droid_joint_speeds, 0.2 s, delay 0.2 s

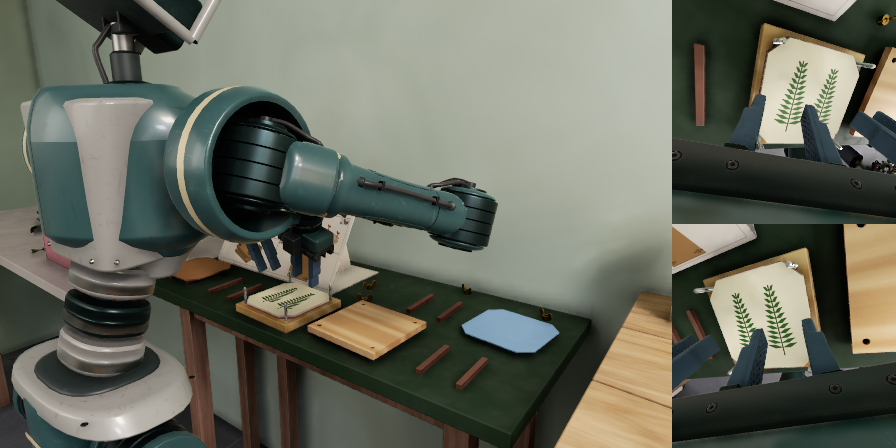R joints 70 29 -86 126 -121 83 100, 349 -15 91, 21 23 -95, -5 -97 -25, 37. L joints 60 49 -75 131 -116 77 77, 355 102 88, 17 -29 -94, -5 -96 29, 38. Torso joints 406. Base. Camera -321 -657 434, 74 62 -25, 64 -77 -2

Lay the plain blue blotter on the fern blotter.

[0.01, -0.04, -0.01, -0.03, 0.01, 0.03, 0.00, 0.66, 0.00, 0.01, 0.00, 0.02, -0.04, -0.01, 0.01, 0.66, 0.000, 0.000, 0.000, 0.00]
